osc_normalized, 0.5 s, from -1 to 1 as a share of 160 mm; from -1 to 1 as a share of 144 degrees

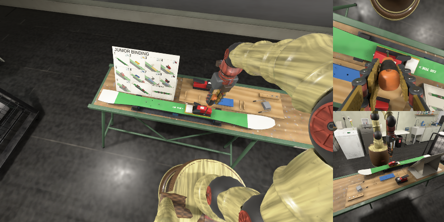R 456 23 247, -1 3 -100, -30 95 3, 31. Base. Camera 38 201 871, 46 6 -89, 14 -99 0

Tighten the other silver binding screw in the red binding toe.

[-0.001, -0.001, 0.028, 0.002, 0.002, 0.235, 0.67, 0.000, 0.000, 0.000]
